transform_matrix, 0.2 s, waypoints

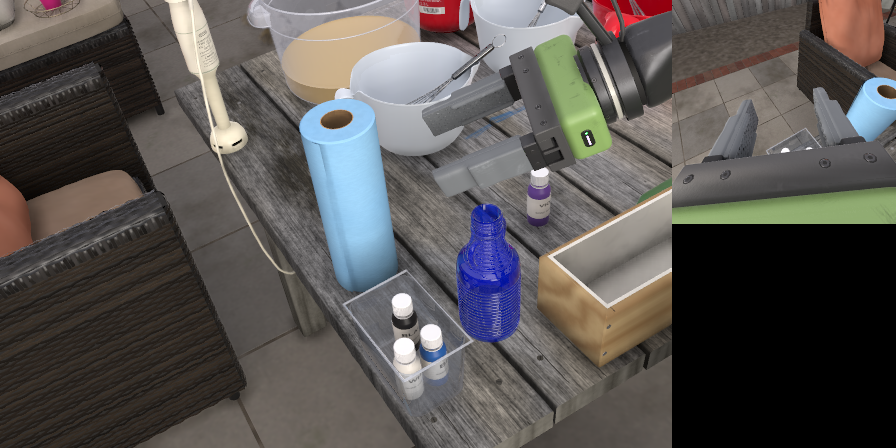R 340 269 359, 31 89 -34, 95 -28 14, 62. Camera -103 444 723, 73 -11 -67, -30 -94 -17
matrix: -0.032 0.949 0.312 0.340 0.372 -0.279 0.885 0.269 0.928 0.144 -0.345 0.359; gripper: 0.062

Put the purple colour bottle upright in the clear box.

matrix: 0.108 0.934 0.342 0.363 0.438 -0.353 0.826 0.241 0.892 0.060 -0.448 0.336
